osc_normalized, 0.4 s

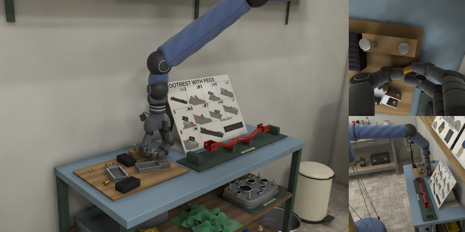R 865 -200 845, 0 0 -100, -27 -96 0, 4, tips 0 -16 158, 15 17 160, -15 5 158. Camera 231 864 1370, 45 -85 -28, -88 -48 3

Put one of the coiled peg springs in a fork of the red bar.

[-0.006, 0.004, -0.002, -0.004, -0.012, 0.570, 1.00, 0.000, 0.000, 0.000, 0.000, 0.000, 0.000, 0.000, 0.000, 0.000]
